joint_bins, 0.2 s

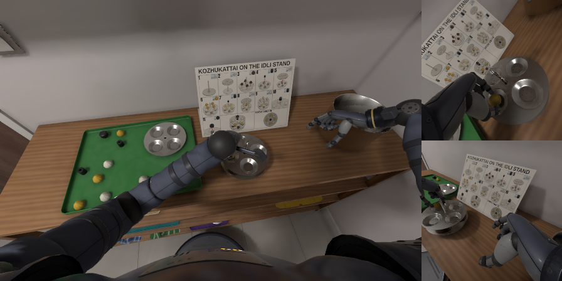R joints 6 55 10 87 95 -81 -20, 463 -419 153, -19 46 -87, 93 38 0, 52, tips 15 1 125, 15 92 126, 6 44 74, -10 40 66, -21 39 60. L joints 30 1 -59 105 4 -90 39, 444 -102 92, 0 0 -100, -92 40 0, 16, tips 14 -26 125, 15 -69 125, 6 -45 64, -10 -42 57, -22 -41 52. Torso joints 801. Base. Head -3 55. Camera 122 -5 641, 57 -3 -82, -6 -100 0

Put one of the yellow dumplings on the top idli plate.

128 128 128 128 128 128 128 138 128 128 128 128 128 128 128 128 128 128 128 128 128 128 128 131 131 133 134 133 123 124 62 128 133 128 128 123 128 128 128 130 128 129 129 128 128 128 128 128 128 128 128 128
